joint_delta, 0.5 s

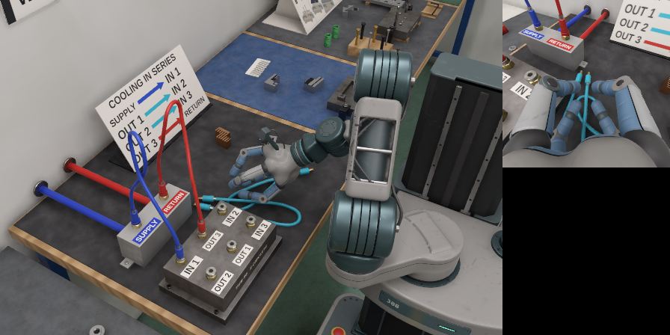R joints 42 119 29 135 -58 16 54, 58 -446 925, 39 -72 -57, -81 2 -58, 34, tips 0 -26 157, 26 0 157, 0 27 158, -26 0 158. Torso joints 583. Base. Camera 836 32 1833, -63 -36 -69, -50 87 0

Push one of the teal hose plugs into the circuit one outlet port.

R481428544498525372536501t500500500i501500500m500501500r499500500 B500500500
